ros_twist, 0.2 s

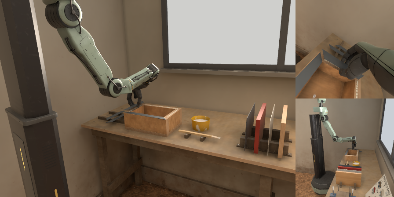R 570 175 136, -5 2 -100, -22 98 3, 26, tips 20 34 149, 30 79 150, 8 79 150, -14 52 67. Base. Camera -381 -963 580, 66 70 -27, 72 -69 -6

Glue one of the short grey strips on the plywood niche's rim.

twist: {linear: {x: 0.001, y: -0.002, z: -0.011}, angular: {x: -0.04, y: 0.01, z: 0.13}}
gripper: {position: 0.011}
thumb: {thumb_x: 0.000, thumb_y: 0.000, thumb_z: 0.000}
index: {index_x: 0.000, index_y: 0.000, index_z: 0.000}
middle: {middle_x: 0.000, middle_y: 0.000, middle_z: 0.000}
ring: {ring_x: 0.000, ring_y: 0.000, ring_z: 0.000}
cmd_vel: {linear: {x: 0.000, y: 0.000}, angular: {z: 0.00}}
